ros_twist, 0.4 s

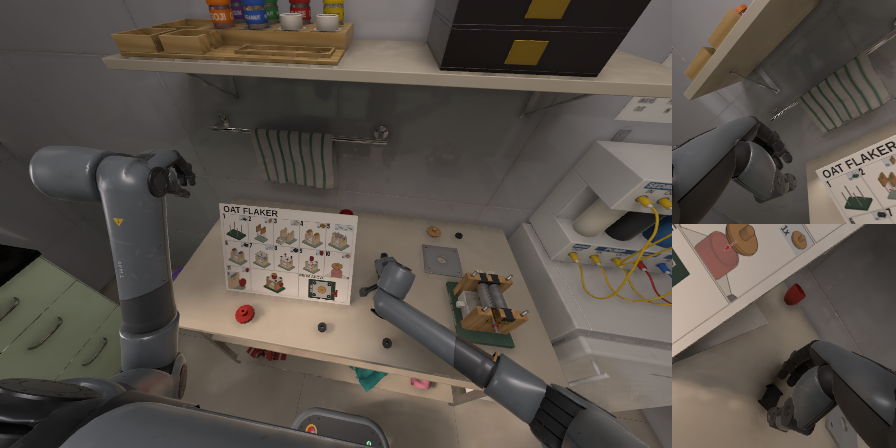R 544 -86 37, 4 -21 -98, 97 26 -2, 41, tips 17 18 124, 26 76 124, 6 76 125, -13 40 66. L 499 421 404, 32 10 -94, -91 -24 -34, 14, tips 16 -31 123, 25 -62 124, 6 -62 124, -13 -40 66. Base. Camera 129 13 736, 68 11 -73, 16 -99 0

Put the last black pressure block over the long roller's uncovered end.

right_twist: {linear: {x: -0.002, y: 0.001, z: -0.036}, angular: {x: 0.00, y: 0.00, z: 0.00}}
right_gripper: {position: 0.029}
right_thumb: {thumb_x: 0.000, thumb_y: 0.011, thumb_z: 0.000}
right_index: {index_x: -0.002, index_y: -0.017, index_z: 0.000}
right_middle: {middle_x: 0.000, middle_y: -0.018, middle_z: 0.000}
right_ring: {ring_x: 0.000, ring_y: 0.000, ring_z: 0.000}
left_twist: {linear: {x: 0.000, y: 0.001, z: 0.000}, angular: {x: 0.00, y: 0.00, z: 0.00}}
left_gripper: {position: 0.014}
left_thumb: {thumb_x: 0.000, thumb_y: 0.000, thumb_z: 0.000}
left_index: {index_x: 0.000, index_y: 0.000, index_z: 0.000}
left_middle: {middle_x: 0.000, middle_y: 0.000, middle_z: 0.000}
left_ring: {ring_x: 0.000, ring_y: 0.000, ring_z: 0.000}
cmd_vel: {linear: {x: 0.000, y: 0.000}, angular: {z: 0.000}}
